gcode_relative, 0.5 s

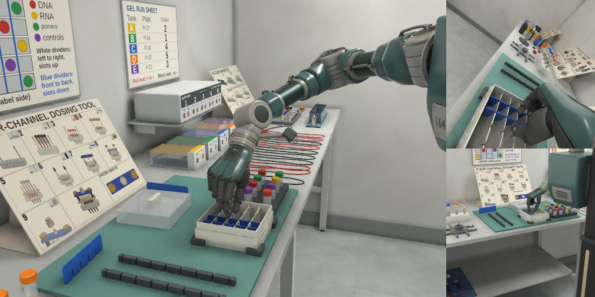R 453 -164 72, 7 10 -99, 43 89 12, 9, tips 15 30 124, 15 64 125, 7 44 72, -10 40 62, -21 39 56. Camera 420 603 439, 6 -96 -28, -100 -6 -2

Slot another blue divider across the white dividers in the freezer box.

G91 G1 X69.6 Y-77.0 Z34.7 A-0.6 B0.7 C0.5 S11.2
M100 (middle) 0.0 0.1 1.5
M100 (ring) 0.0 0.0 2.5
M100 (little) 0.1 0.5 1.3
